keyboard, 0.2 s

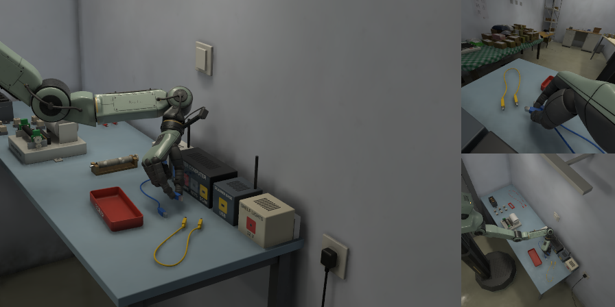R -123 690 1489, 34 88 -33, -71 1 -70, 0, tips 19 43 148, 22 68 150, 8 54 75, -14 52 67. Base. Camera 747, 1 36 93, 100 -4 0

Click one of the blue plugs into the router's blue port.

> middle 0 0 1
